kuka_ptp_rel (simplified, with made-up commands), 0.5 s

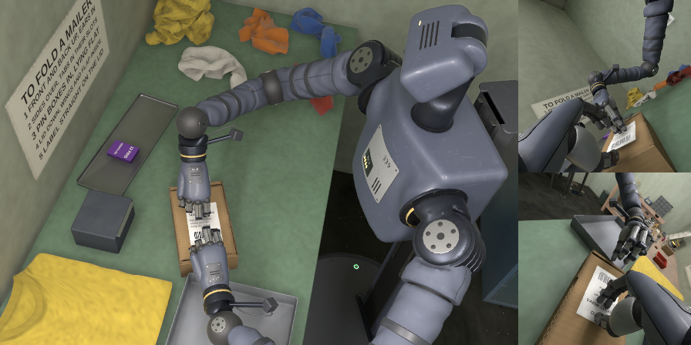R joints 37 34 -38 104 76 -83 -42, 472 -108 79, 0 0 -100, 5 100 0, 13, tips 15 33 125, 24 61 126, 6 61 125, -10 40 66, -21 39 59. L joints 54 47 -83 96 -8 36 65, 463 14 108, 6 -77 -64, -5 64 -77, 41, tips 15 -17 124, 24 -73 125, 6 -74 125, -10 -40 65, -21 -39 59. Torso joints 690. Base. Camera 548 645 1246, -16 -58 -80, -98 17 7

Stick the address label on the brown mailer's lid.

R: PTP_REL {A1 3.18, A2 -5.07, A3 -2.82, A4 0.44, A5 -3.02, A6 -0.97, A7 5.77}
R: GRIP(12.1)
R: SET_thumb({thumb_x -0.1, thumb_y 1.2, thumb_z -1.1})
R: SET_middle({middle_x -0.3, middle_y -1.2, middle_z -0.2})
L: PTP_REL {A1 15.51, A2 15.00, A3 -13.05, A4 23.50, A5 -6.32, A6 -23.35, A7 14.54}
L: GRIP(40.8)
